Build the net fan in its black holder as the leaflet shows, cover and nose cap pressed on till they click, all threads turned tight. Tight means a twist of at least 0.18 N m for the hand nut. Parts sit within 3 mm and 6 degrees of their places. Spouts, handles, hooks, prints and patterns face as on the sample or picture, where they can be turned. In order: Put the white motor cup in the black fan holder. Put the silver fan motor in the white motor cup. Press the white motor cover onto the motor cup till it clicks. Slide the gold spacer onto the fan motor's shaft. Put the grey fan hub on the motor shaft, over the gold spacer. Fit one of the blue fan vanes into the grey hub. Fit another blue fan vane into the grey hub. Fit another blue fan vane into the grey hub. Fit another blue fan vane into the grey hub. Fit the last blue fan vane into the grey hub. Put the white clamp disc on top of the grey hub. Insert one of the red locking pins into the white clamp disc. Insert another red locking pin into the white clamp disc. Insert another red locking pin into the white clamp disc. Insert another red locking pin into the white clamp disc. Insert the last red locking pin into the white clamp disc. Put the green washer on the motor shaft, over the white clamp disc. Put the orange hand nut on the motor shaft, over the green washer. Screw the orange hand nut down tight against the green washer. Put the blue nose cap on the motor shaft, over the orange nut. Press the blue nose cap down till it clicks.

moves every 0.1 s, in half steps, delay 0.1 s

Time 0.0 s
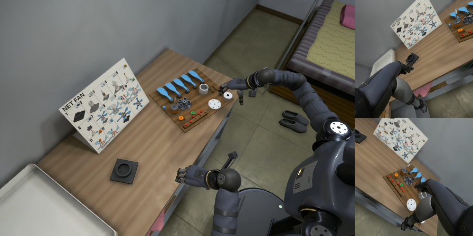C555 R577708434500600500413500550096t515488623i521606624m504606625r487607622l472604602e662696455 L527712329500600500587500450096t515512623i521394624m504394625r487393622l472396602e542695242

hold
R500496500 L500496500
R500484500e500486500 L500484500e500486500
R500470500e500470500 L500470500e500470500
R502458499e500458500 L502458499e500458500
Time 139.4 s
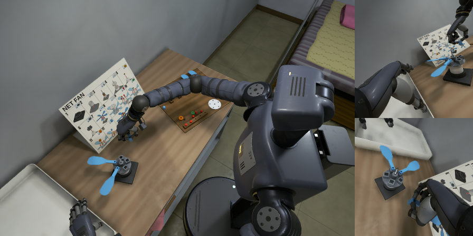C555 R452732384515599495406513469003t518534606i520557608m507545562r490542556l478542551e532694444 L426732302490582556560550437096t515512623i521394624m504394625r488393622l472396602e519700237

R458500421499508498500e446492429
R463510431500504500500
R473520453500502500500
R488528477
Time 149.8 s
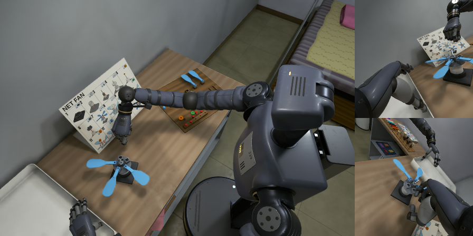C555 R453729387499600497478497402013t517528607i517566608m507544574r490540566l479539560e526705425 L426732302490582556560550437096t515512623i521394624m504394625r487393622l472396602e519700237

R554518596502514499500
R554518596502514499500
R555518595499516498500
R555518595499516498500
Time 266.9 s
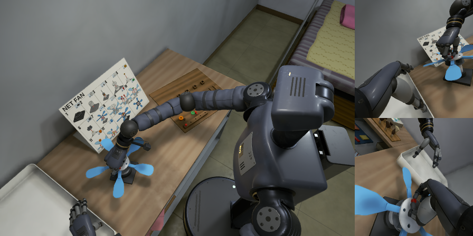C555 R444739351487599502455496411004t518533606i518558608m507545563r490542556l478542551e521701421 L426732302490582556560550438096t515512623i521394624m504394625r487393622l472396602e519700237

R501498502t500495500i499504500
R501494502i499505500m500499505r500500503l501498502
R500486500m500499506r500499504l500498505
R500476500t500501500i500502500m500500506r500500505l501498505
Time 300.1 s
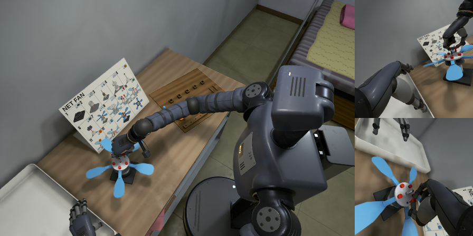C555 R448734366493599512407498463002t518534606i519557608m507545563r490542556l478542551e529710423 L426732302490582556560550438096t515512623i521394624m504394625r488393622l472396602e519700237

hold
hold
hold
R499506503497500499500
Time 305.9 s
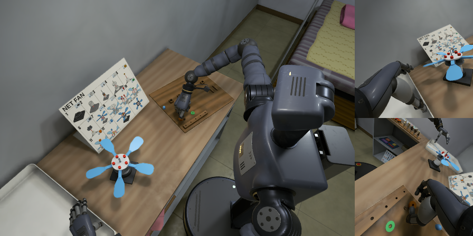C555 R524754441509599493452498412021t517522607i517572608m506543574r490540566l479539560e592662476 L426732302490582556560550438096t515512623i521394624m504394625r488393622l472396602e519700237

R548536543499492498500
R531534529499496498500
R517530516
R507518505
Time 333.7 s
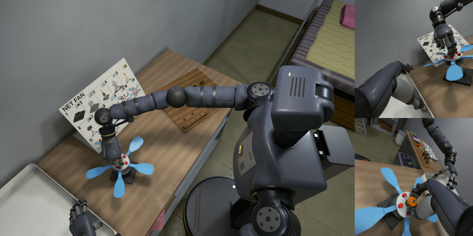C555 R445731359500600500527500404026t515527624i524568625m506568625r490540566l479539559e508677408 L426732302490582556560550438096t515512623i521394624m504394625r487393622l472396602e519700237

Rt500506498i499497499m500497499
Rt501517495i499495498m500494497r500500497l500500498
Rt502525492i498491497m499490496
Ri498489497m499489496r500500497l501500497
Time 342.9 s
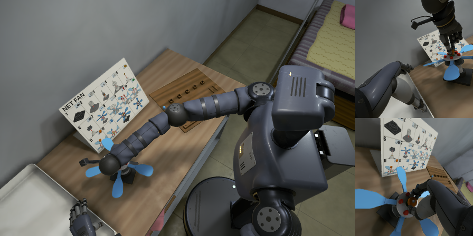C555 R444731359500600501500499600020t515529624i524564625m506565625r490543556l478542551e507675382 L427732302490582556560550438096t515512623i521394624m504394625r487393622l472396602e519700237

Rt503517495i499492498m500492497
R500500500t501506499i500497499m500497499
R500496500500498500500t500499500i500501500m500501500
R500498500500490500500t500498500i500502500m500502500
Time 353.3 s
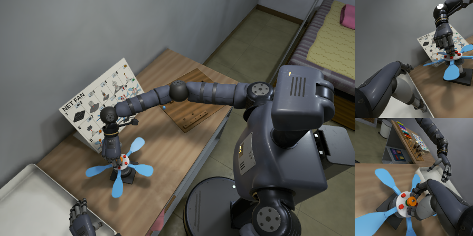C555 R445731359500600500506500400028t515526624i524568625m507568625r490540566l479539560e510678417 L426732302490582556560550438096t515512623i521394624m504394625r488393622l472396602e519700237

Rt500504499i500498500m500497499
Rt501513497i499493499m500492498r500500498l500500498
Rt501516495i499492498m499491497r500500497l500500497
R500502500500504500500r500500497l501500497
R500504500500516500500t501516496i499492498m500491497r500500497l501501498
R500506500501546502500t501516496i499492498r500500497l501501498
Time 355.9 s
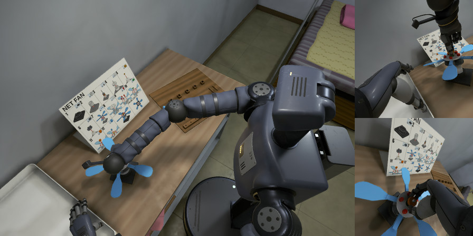C555 R444732359500600500493500600020t514530624i524565625m506565625r490543556l478542551e507675385 L427732302490582556560550438096t515512623i521394624m504394625r488393622l472396602e519700237

hold
R501500502t505520493m500490496
R500496500t502509498i499496499m500495499
R498496501500492500500t499500500i500501500m500501500
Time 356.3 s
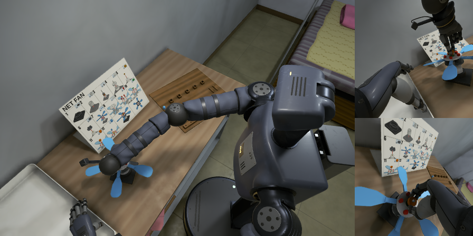C555 R444732359500600501500499600020t514530624i524565625m506565625r490543556l478542551e507674382 L427732302490582556560550438096t515512623i521394624m504394625r487393622l472396602e519700237

R500498500500476500500t499498500i500502500m500502500
R501498502500446500500t500498500i500503500m500503500
R501500502499418498500t500497500i500503500m500503500e495490593
R501500502499402498500t500495500i500503500m500504500r500499502l500499501
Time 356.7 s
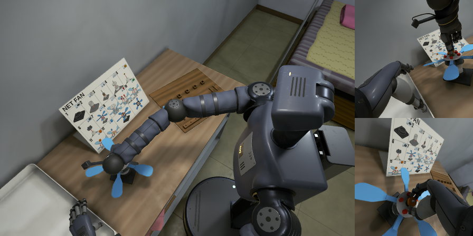C555 R444731358500600501487499599025t514527624i524567625m506567625r490543556l478542551e506674390 L426732302490582556560550438096t515512623i521394624m504394625r487393622l472396602e519700237

R503500501500396500500t501496500m500503500r500498506l501498505e507482607
R502498499498394501500r500500505l500499503
R503500501497392499500i500501500r500499503l501499505e521478602
R503500501499392498500r500500502l501499504
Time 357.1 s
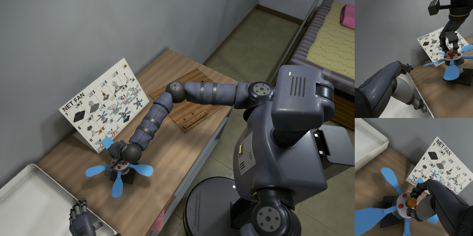C555 R444731359500600501419499559033t515523624i524571625m506571625r490541561l478540555e507671412 L426732302490582556560550438096t515512623i521394624m504394625r487393622l472396602e519700237

R503498501500394500500r500500502
R500498500498402501500r500500502l500500502e525490564
R498498501498410501500r500500502l500500501
R498498501497418499500r500500502e514482531
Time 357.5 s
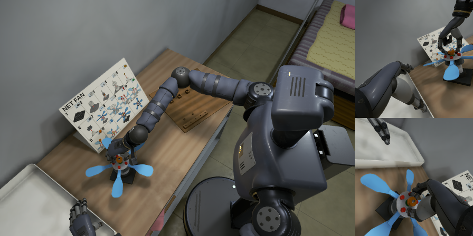C555 R445732359500600501401500486034t515522624i524571625m506572625r490541563l479539559e513668429 L426732302490582556560550438096t515512623i521394624m504394625r487393622l472396602e519700237

R498500501497426499500
R496498500498430501500r500499501
R497500499500432500500r500499501
R496498502500432500500
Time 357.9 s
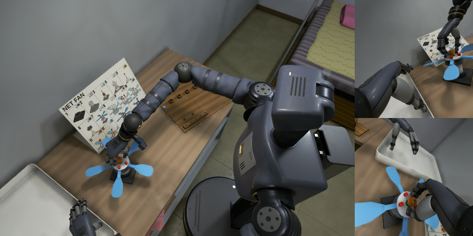C555 R445731359500600500420500440034t515522624i524571625m506572625r490541565l479539559e515666434 L426732302490582556560550438096t515512623i521394624m504394625r487393622l472396602e519700237

R500500500500430500500
R499500498498428501500e488548461
R500500500500418500500e482552437
R501502502500408500500
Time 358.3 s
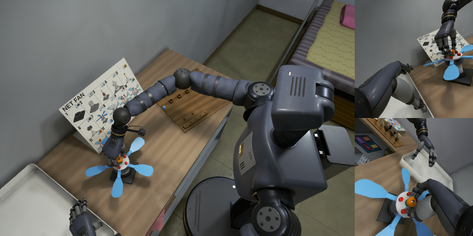C555 R444731359500600500465500406034t515522624i524571625m506572625r490540566l479539559e514674429 L426732302490582556560550438096t515512623i521394624m504394625r487393622l472396602e519700237

R500502500500432500500
R499500498500470500500
hold
R501498502
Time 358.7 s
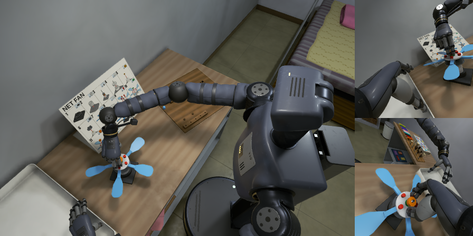C555 R444731359500600499510499400034t515522624i524571625m506572625r490540566l479539559e509678415 L426732302490582556560550438096t515512623i521394624m504394625r487393622l472396602e519700237

R501498502501500502500
hold
Rt500506500i500494500m500495500
Rt500510500i500490500
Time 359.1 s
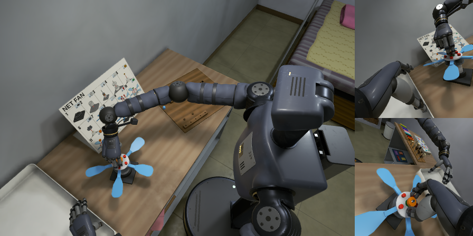C555 R445731359500600500511500401034t515522624i524571625m506572625r490540566l479539559e509678415 L426732302490582556560550438096t515512623i521394624m504394625r487393622l472396602e519700237

Rt500504500i500496500m500495500
Rt500499500i500501500m500495500
Rt500501500i500499500m500497500
Rt501509498i499494499m500497499r500500499
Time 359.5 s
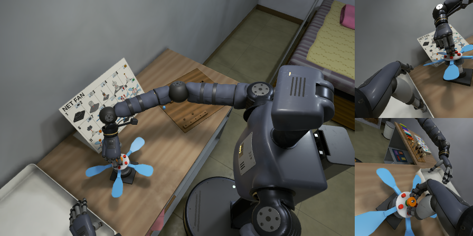C555 R445731359500600500511500401025t515526625i524567625m506565626r490540566l479539559e509677415 L426732302490582556560550438096t515512623i521394624m504394625r487393622l472396602e519700237

Rt501516496i499491498m500495497r500500497l500500497
Rt501517495m500494497l501500497
R500502500500502500500t501517495i499491498m500493497r500500497
R500504500500508500500t501517495i498491497r500500497l501501498
R500506500500524500500i498490497l501501498
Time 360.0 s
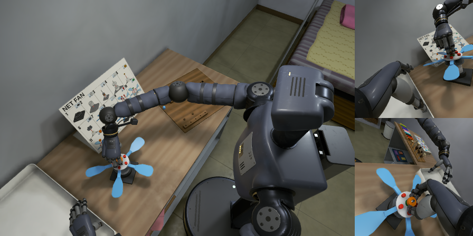C555 R444731359500600500510500400021t515529624i524565626m506565625r490540563l479539556e509678415 L426732302490582556560550438096t515512623i521394624m504394625r487393622l472396602e519700237

R500508500500556500500t502519494m500492497r500500497l500500498
R501508502500582500500t504521493i499489497m500491496l500500498
R503508501500586500500t504523492i498488496m500490496r500501497l500500498e529488571
R503508501500580500500l500501498e518476550
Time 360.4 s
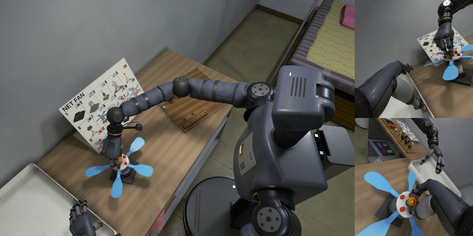C555 R444732359500600500474500403020t514529624i524564625m506565625r490540559l479540554e513679426 L427732302490582556560550438096t515512623i521394624m504394625r488393622l472396602e519700237

R502508499500576500500m499490496r500501498e513482534
R499508498498574501500
R500508500500574500500t505523492r500501499l500501499
R500508500499576498500
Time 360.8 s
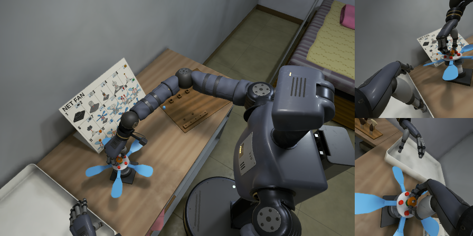C555 R445732359500600500431500427020t513529624i524564625m506565625r490541557l478541552e516675434 L427732302490582556560550438096t515512623i521394624m504394625r487393622l472396602e519700237

R500508500500584500500
R499508498500592500500r499501499
R499508498502602499500
R499508498502608499500e471514420
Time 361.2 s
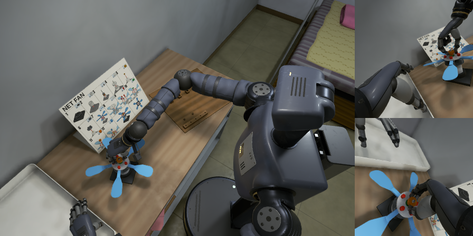C555 R445732359500600499401500485020t514530624i524564625m506565624r490542556l478542551e514675430 L427732302490582556560550438096t515512623i521394624m504394625r488393622l472396602e519700237

R499508498502610499500e471512409
R497506499502610499500e475514398
R499506498502612499500
R499506498502610499500e485508383
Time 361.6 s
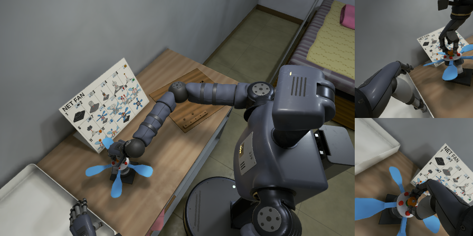C555 R445732359500600499420500559020t514530624i524564625m506565624r490542556l478542551e509678412 L427732302490582556560550438096t515512623i521394624m504394625r488393622l472396602e519700237

R500508500502604499500e490488388
R500508500502596499500t506523492r500501500e493468390
R500506500502576499500e502474406
R500506500500542500500
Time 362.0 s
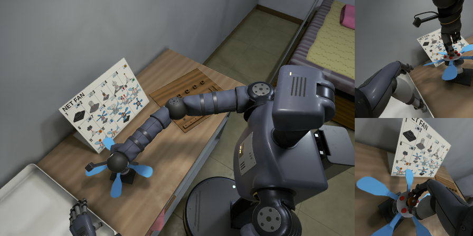C555 R444732359500600500482500598020t514530624i524564625m506565624r490542556l478542551e506676389 L427732302490582556560550438096t515512623i521394624m504394625r487393622l472396602e519700237

R500506500500514500500
hold
hold
hold
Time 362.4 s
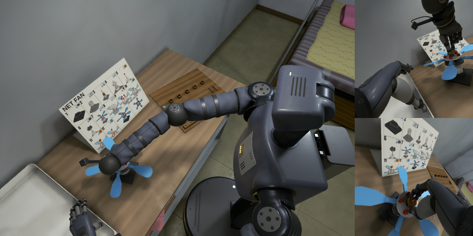C555 R444732359500600500500500600020t515530624i524564625m506564624r490543556l478542551e507674382 L427732302490582556560550438096t515512623i521394624m504394625r487393622l472396602e519700237

R500502500t503514496i499492498m500495498
R500498500t500502500i500499500m500499500
R500498500500492500500t500499500i500501500m500501500
R500498500500476500500t500498500i500502500m500502500
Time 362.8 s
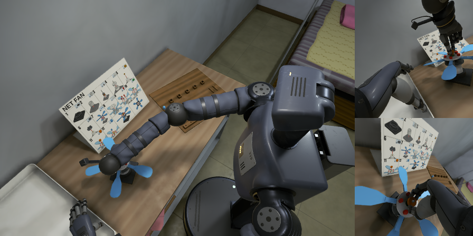C555 R444732359500600500500500600022t515529624i524565625m506565625r490543556l478542551e507674383 L426732302490582556560550438096t515512623i521394624m504394625r488393622l472396602e519700237

R500500500500446500500t500497500i500503500m500503500e495496566
R501500502500420500500t500495500i500505500m500505500r500499501l500499501
R501500502500404500500i500504500m500505500r500500503l500500503e500482606
R501500502499396498500m500503500r500499504l500499504
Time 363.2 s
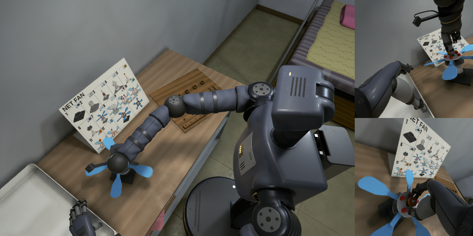C555 R444731358499600501465499593029t515525624i524569625m506569625r490543556l478542551e506674395 L426732302490582556560550438096t515512623i521394624m504394625r487393622l472396602e519700237

R503498501499394498500r500497504l501497504
R503498501500394500500m501499500r500498504l501498504e523482601
R503498501500394500500r500498504l501499504
R503500501497394499500r500500502
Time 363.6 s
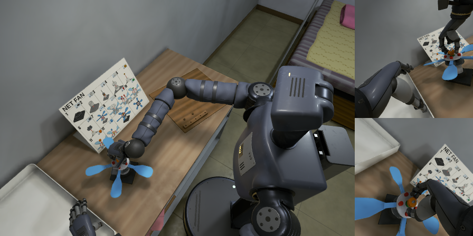C555 R445731359500600500414500551034t515522624i524571625m506572625r490540561l478539556e508670417 L426732302490582556560550438096t515512623i521394624m504394625r487393622l472396602e519700237

R500500500497400499500r500500502e527490567
R498500501498408501500r500500502l500500501e522482549
R498498501498416501500r500500502
R498500501498426501500e507488517
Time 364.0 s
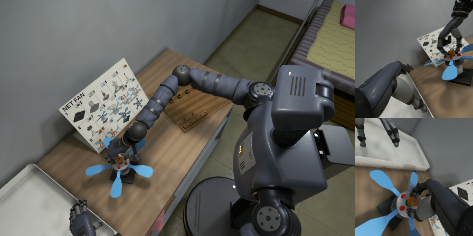C555 R445732359500600501404500471034t515522624i524571625m507571625r490540565l479539559e514667431 L426732302490582556560550437096t515512623i521394624m504394625r487393622l472396602e519700237

R498500501498432501500
R496498500500434500500
R496498502500432500500
R500500500500430500500e494550476
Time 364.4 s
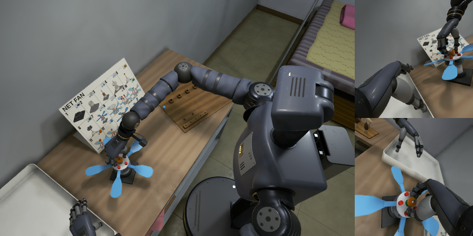C555 R445731359500600500427500431034t515522624i524571625m507571625r490540566l478539560e515667433 L426732302490582556560550438096t515512623i521394624m504394625r487393622l472396602e519700237

R500500500500428500500e494562463
R500502500500416500500e483556434
R500502500500408500500
R501500497500436500500
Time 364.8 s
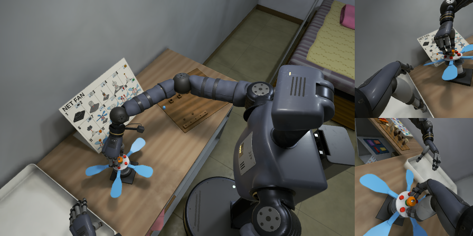C555 R444731359500600500479500402034t515522624i524571625m507571625r490540566l478539560e513678425 L426732302490582556560550437096t515512623i521394624m504394625r487393622l472396602e519700237

R499498498500474500500
hold
hold
R501500502
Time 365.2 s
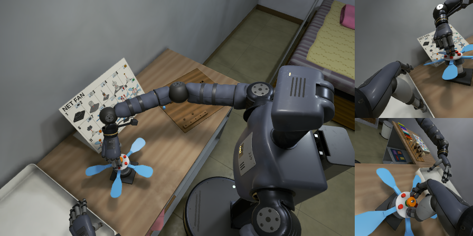C555 R444731359500600499508499400034t515522624i524571625m507571625r490540566l478539560e510678416 L426732301490582556560550438096t515512623i521394624m504394625r487393622l472396602e519700237

hold
Rt500507500i500495500m500493500
Rt500510500m500490500
Rt500505500i500495500m500496500
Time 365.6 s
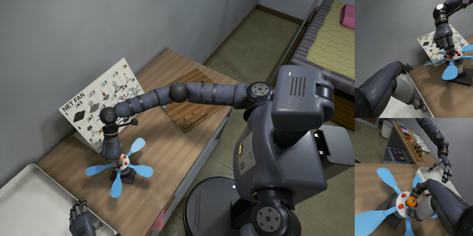C555 R444731359500600500508500400031t515524624i524570625m507569625r490540566l478539560e510678416 L426732302490582556560550438096t515512623i521394624m504394625r487393622l472396602e519700237

Rt500499500i500495500m500501500
Rt500504499i499498500m500497499
Rt501514497i499495499m499493498r500501498l501500498
Rt502516496i499495498m499492498r500500497
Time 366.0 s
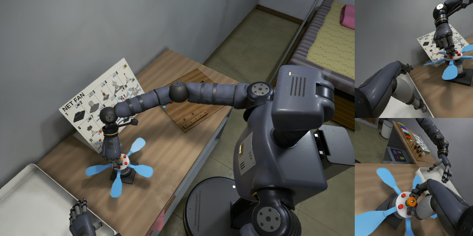C555 R444731359500600500508500400024t515527625i524566626m507565625r490540566l478539560e510678416 L426732302490582556560550438096t515512623i521394624m504394625r487393622l472396602e519700237

Rt502517495i499493497m499492497r500500497l501501497
R500502500500502500500t502517495i499492498m500492497r500500497
R502504499500508500500i499492498r500500497l501500498
R502506499500526500500t501516495r500500497l500500498
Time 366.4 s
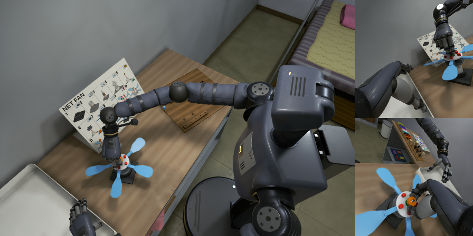C555 R444731359500600500507500400021t515529624i524566625m506564625r490540562l479540556e510678416 L426732302490582556560550438096t515512623i521394624m504394625r487393622l472396602e519700237

R501508502501560502500t501518495i498491498m500491497r500500497l500500498
R501510502500582500500t503520493i498491497m500490496r500501497l500500498
R503508501500584500500t504523493i498490497m499489496l500501498e525488564
R503508501500580500500t505524492r500501498l500501498
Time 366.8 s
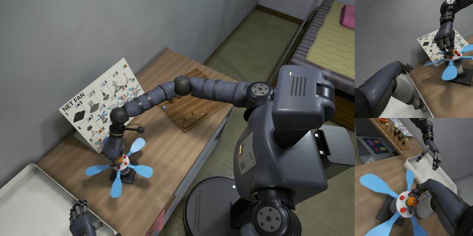C555 R445732359500600500463500407020t513529624i524565625m507564625r490540559l479540554e514679427 L427732302490582556560550437096t515512623i521394624m504394625r487393622l472396602e519700237

R500508500500576500500l500501498e515488533
R500508500500576500500r500501499
R500508500500576500500
R500508500500580500500
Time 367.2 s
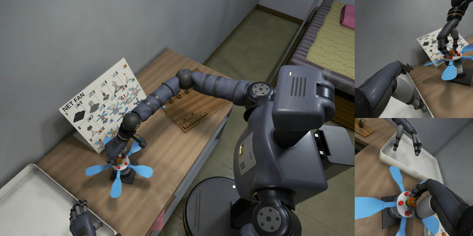C555 R445732359500600500420500440020t514530624i524565625m505564625r490541557l478541551e517676434 L427732302490582556560550438096t515512623i521394624m504394625r487393622l472396602e519700237

R499508498500588500500i498489497r499501499l500501499
R499508498500598500500
R499508498500604500500e474516435
R499508498502608499500e472514418
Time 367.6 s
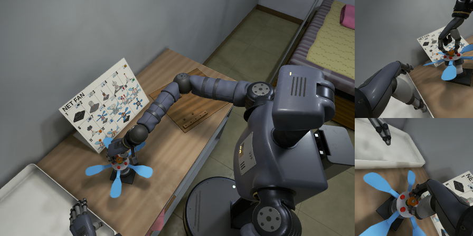C555 R445732359500600500400500492020t514530624i524565625m505564625r490542556l478542551e514678429 L427732302490582556560550438096t515512623i521394624m504394625r488393622l472396602e519700237

R499508498502610499500e471510404
R499508498502610499500
R497508499502610499500
R499508498502608499500e488502384
